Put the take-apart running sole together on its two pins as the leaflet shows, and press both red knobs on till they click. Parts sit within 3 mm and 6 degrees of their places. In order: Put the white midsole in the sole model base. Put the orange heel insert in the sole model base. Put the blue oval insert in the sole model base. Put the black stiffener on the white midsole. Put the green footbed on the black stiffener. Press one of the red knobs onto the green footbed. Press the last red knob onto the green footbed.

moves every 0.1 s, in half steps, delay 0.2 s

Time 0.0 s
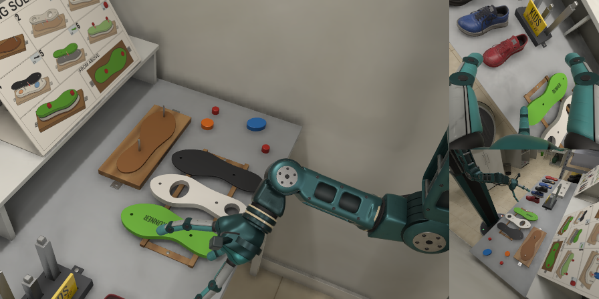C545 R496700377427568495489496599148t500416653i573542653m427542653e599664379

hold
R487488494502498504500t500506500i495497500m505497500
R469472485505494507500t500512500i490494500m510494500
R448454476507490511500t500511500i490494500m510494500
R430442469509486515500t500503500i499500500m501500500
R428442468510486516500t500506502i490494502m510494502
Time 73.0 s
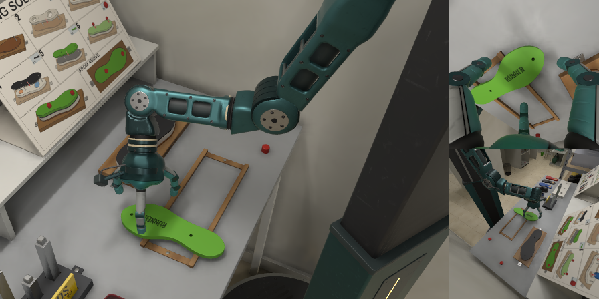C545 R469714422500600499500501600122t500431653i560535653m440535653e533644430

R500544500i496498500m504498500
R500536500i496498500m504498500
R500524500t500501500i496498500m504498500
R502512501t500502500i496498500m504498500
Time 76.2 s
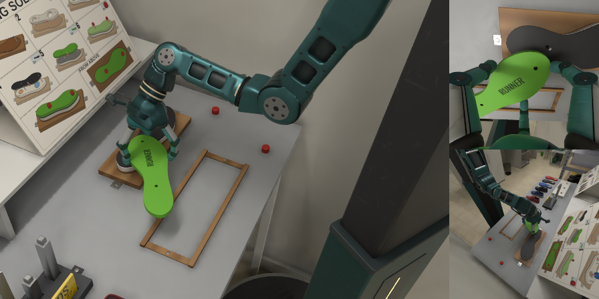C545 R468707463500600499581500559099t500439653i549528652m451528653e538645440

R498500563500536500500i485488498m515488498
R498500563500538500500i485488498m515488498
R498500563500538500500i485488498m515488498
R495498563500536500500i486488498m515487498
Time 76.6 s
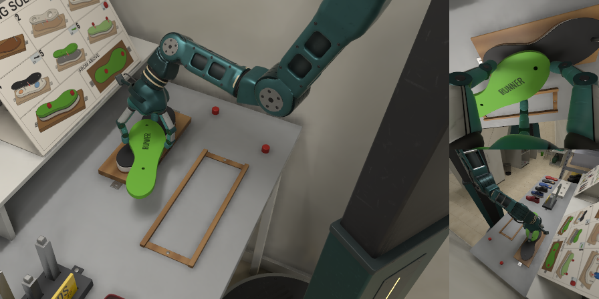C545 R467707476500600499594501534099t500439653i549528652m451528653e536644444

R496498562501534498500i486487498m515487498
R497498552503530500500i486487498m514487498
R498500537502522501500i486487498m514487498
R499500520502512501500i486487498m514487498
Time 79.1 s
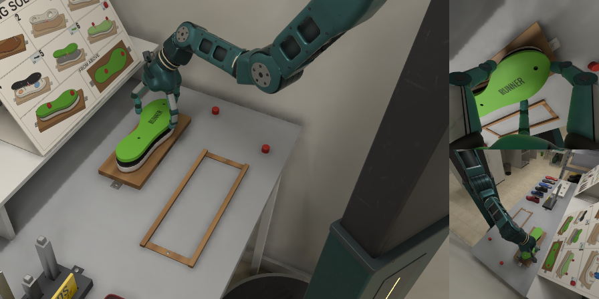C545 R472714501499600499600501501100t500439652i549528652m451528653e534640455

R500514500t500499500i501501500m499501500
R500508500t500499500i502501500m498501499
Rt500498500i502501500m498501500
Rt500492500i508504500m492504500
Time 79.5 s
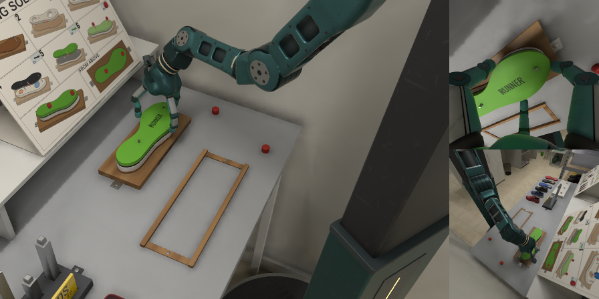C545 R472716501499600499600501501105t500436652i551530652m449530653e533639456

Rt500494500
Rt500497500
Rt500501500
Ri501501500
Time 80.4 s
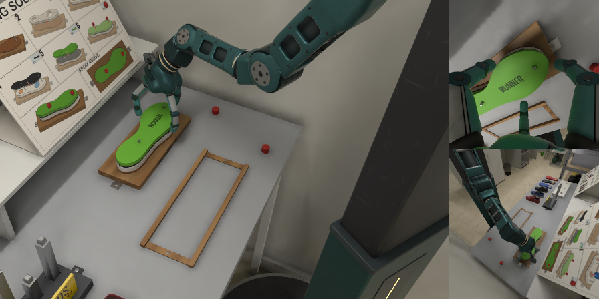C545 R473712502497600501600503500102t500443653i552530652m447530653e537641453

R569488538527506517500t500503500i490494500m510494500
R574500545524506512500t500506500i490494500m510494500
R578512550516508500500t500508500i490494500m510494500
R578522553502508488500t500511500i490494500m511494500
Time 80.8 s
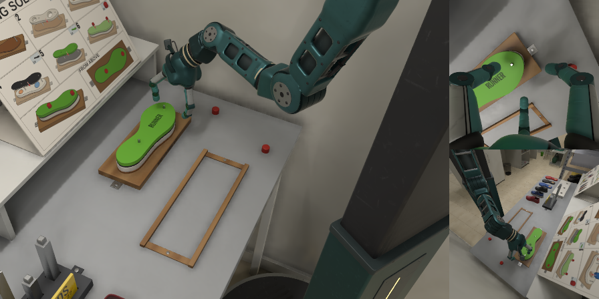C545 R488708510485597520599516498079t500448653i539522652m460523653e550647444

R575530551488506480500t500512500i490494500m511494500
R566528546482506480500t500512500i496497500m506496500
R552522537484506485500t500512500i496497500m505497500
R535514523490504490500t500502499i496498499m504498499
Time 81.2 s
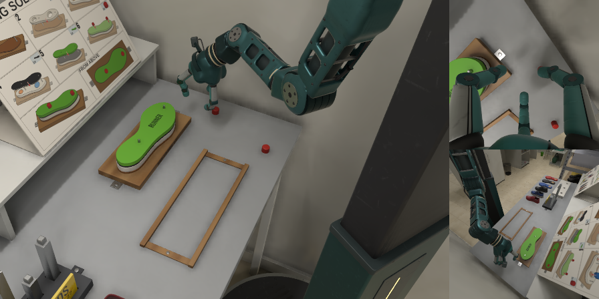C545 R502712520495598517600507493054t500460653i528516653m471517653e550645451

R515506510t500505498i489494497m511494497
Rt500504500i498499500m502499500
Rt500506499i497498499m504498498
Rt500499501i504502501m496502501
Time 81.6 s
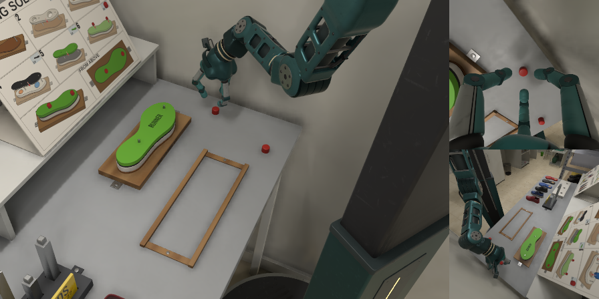C545 R509715524501599511600500491038t500469651i521512651m479512651e550643456

R500500500t500499500i501500500m499500500
R500502500t500501501i500500501m500500501
R501518498494500498500t500504501i498499501m503498501
R500534497491500495500i497498501
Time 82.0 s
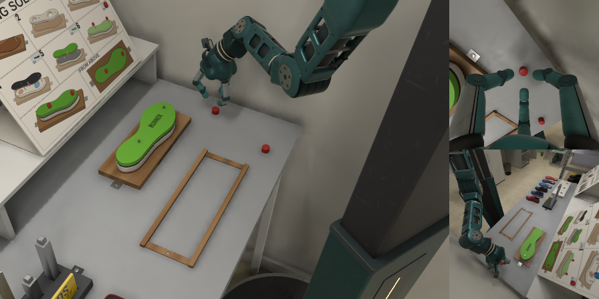C545 R509715524501599512600500491038t500471652i523513652m478513652e550643456

R499542502493500497500t500505500i496498500m504498500
R499544502494500498500t500506500i496497500m505497500
R502536501t500506500i496497500
R502524501t500505500i496498500m504497500
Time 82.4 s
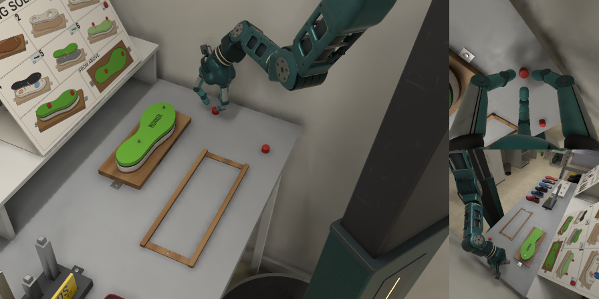C545 R509722523503600506600497491029t500476653i519511652m481511652e547640462

R502512501t500506500i496497500m505497500
Rt500506500i495497500m505497500
Rt500505498i494496497m506496497
Rt500514492i481489488m519489488
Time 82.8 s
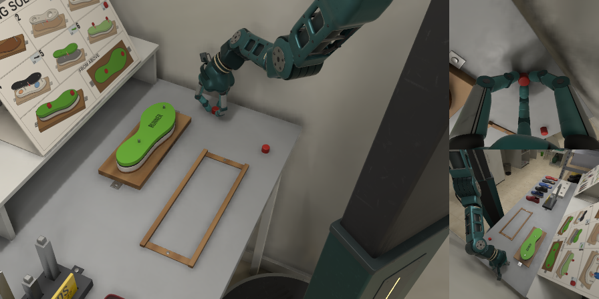C545 R509727524503600506600497491019t500482653i516509653m485509653e546639464

Rt500523485i471483477m529483477
Rt500525484i469482475m531482474
Rt500524485i469482476m531482475
Rt500523486
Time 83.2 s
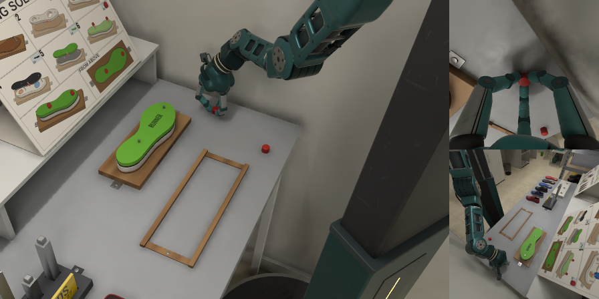C545 R509727524503600506600497491015t500484652i514508652m486508652e546639464

hold
hold
R500484500
R500466500
R498448496511500506500
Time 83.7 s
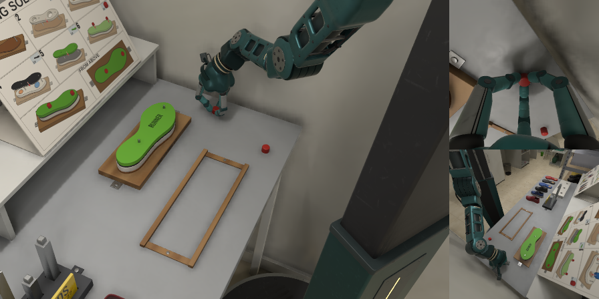C545 R509726524503600506600497491015t500485651i514508652m487508652e547639463

R495438491520500511500
R488440480526498516500
R482446475529498518500
R476458470530498520500
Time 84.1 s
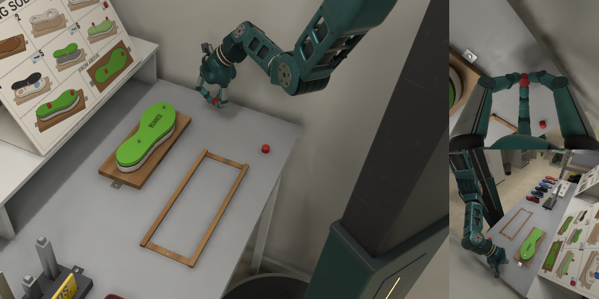C545 R508715523498599515600503491015t500485651i514508652m487508652e552645450

R469466465529498521500
R464476458527496524500
R458482453527496527500
R450488444521496528500
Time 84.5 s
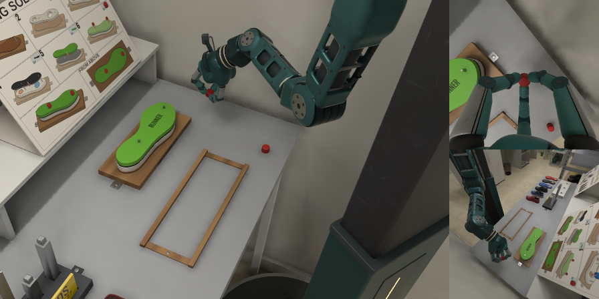C545 R502706516483592536598520495015t500485651i514508652m487508652e558649434

R442494435514496527500
R436498430504494521500
R433502427491494511500
R433502433478494498500
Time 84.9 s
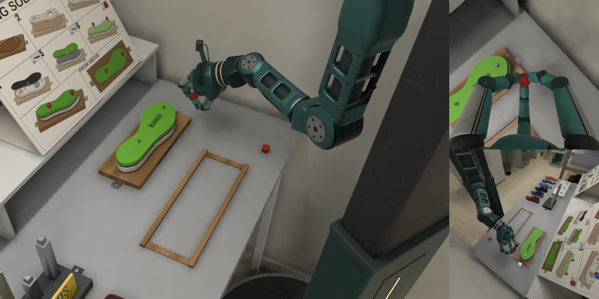C545 R488704502464581546592539502015t500485651i514508652m487508652e563650424

R437502438472496487500i469483476m531483475
R446500449471498479500i469483476m531483475
R454500455473500476500i469483476m531484475
R458502460475500474500i469483476m531484475
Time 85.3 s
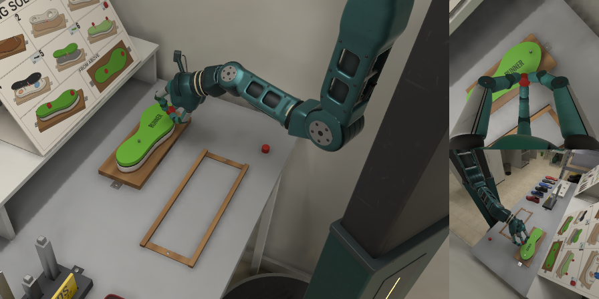C545 R476704490468589533594535499015t500485651i514508652m487508652e559650428

R459504462476500473500i469484476m531484475
R459502462478500470500i469484476m531484475
R458500460480500471500i469484477m531484476
R461500463483500476500i469484477m531484476
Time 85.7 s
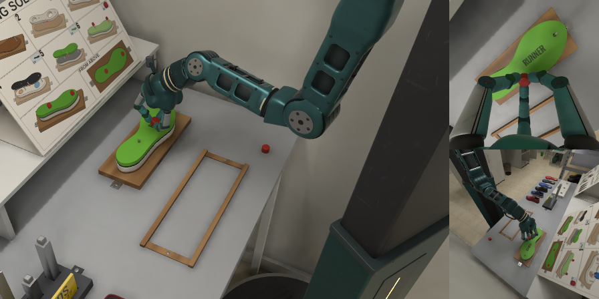C545 R467705481486598516599515495015t500485651i514508652m487508652e546648435

R470500468490500481500i469484477m531484476
R482500480495500491500i469484476m531484476
Ri469484476m532484476
Rt500522487i469484476m532484476
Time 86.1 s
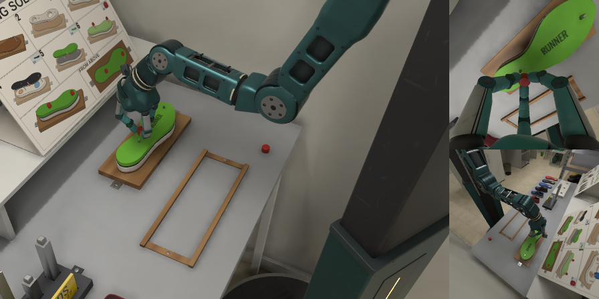C545 R460705473503600506600497494015t500485651i514508652m487508652e535644439

Ri469484476m532484476
Ri469484476m532484476
R500500500i469484476m532484475
R499508502i469484476m532484475
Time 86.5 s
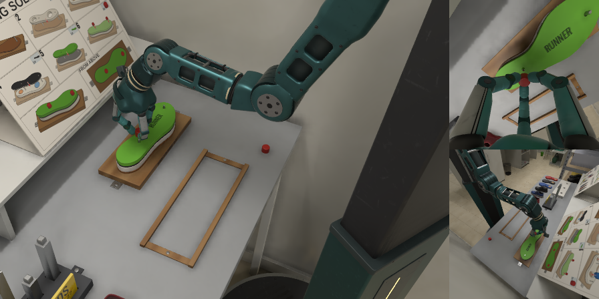C545 R460705473503600505600497494015t500485651i514508652m487508652e535644439

R497520507i468484476m532484476
R495526509i468484476m532484476
R495524506i469484477m532484476
R497518503500500500500i469484477m532484476
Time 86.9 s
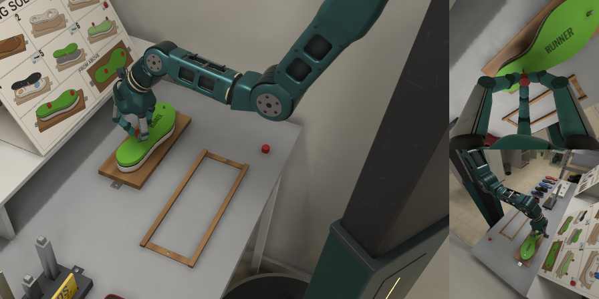C545 R460709474503600505600497494015t500485651i514508652m487508652e534644440

R500516500i468484476m532484476
R501512498i468484476m532485476
Ri468484476m532485476
Ri468484476m532485475
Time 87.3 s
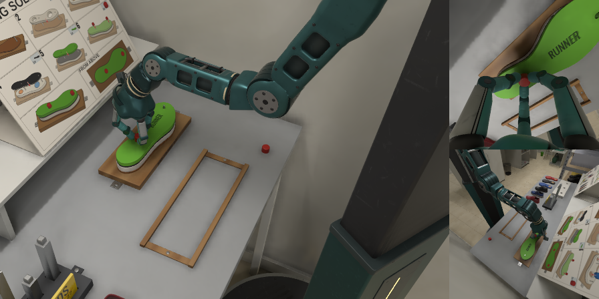C545 R459712474503600505600497494015t500485651i514508652m487508652e533643440

Ri468484476m532485475
Ri468484476m532485475
R500504500i468484476m532485476
R500514500i468485476m532485475
R500522500i468485476m532485476
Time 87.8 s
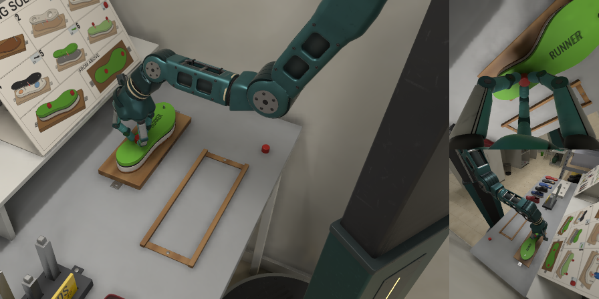C545 R459713474503600505600497494015t500485651i514508652m487508652e533643440

R500528500i468485476m532485476
R500530500t500523486i470483477m530483477
hold
R500520500
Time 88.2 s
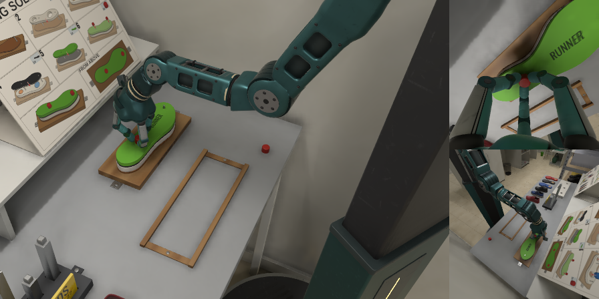C545 R459713474502600506600498494015t500485651i514508651m487508651e532643441

R500508500
R500500500
R500496500
R500494500
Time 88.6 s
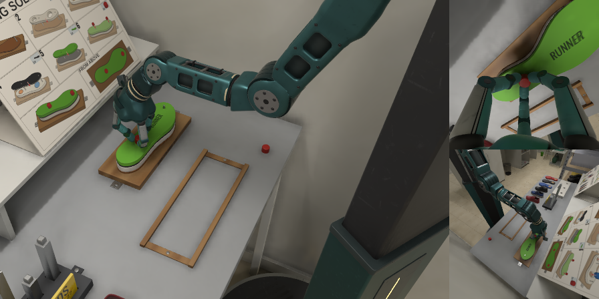C545 R459713474503600505600497494015t500485651i514508651m486508651e533643440

R500494500
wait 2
R500498500t500512494i484490491m516490491
R500500500t500499500i499500500m501500500
R500502500i501500500m499500500
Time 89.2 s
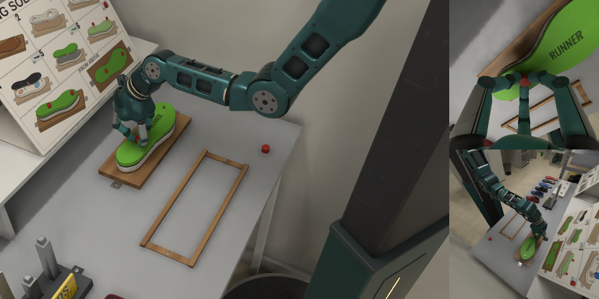C545 R459713474503600505600497494015t500485651i514508651m486508651e533643440

Rt500499500i501501500
Rt500499499i501501499m499501499
Rt500498499i502501499m498501499
Rt500493500i506503500m494504500
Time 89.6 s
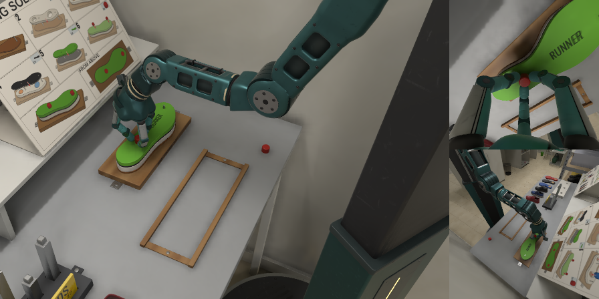C545 R459713474503600505600497494020t500482652i517510652m484509652e533643440

Rt500493501m493504501
Ri504502501m495503501
R500488500t500495501i503502501m496502501
R500464500m497502501
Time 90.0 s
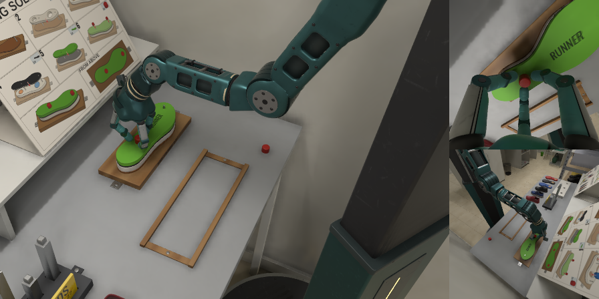C545 R459713474503600505600497494033t500476652i522512652m479512652e533643440

R520454504500502503500
R562466509504506511500
R595484513507508516500
R608498513509508520500
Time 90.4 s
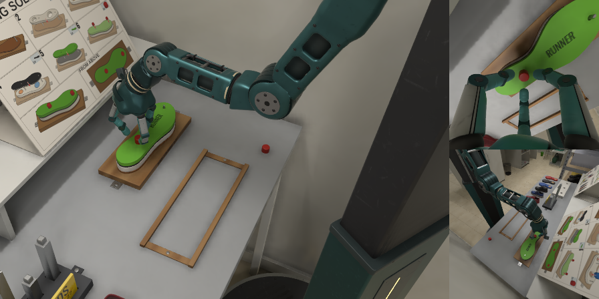C545 R464706475499600506600501492039t500472652i524514653m476514653e540646438

R610506514510508519500
R608512516510510516500
R603514516511510512500
R603514516508510506500
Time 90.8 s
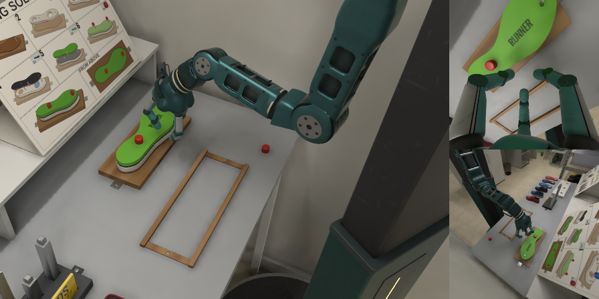C545 R487706478486598514598516486039t500472652i524514653m476514653e562650425

R604514515503508500500
R605514516498508493500
R604516518494510488500
R601518518489510486500
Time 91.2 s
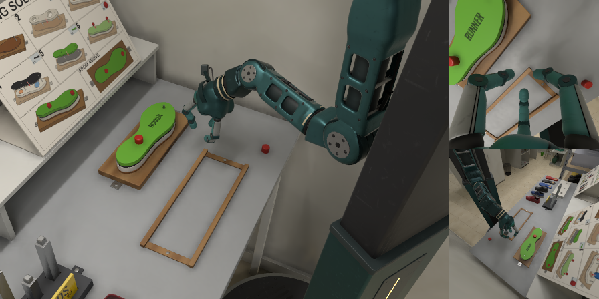C545 R510709482486597517596518480039t500472652i524514653m476514653e570648413

R601520518484510485500
R600520520480510484500
R593518516480508486500
R577514513485506490500
